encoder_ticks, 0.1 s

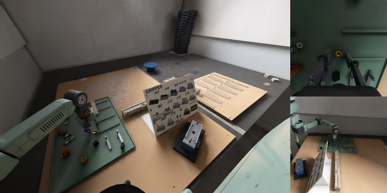R joints -60 94 87 110 85 92 129, 694 44 44, 0 0 -100, 2 -100 0, 39. Torso joints 606. Base. Camera 230 -45 576, 67 -41 -62, -52 -86 0
1362,3114,3038,3294,3020,3092,3519,39,606,0,0,2048

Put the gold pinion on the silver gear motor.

1362,3105,3051,3298,3032,3083,3517,39,606,0,0,2048
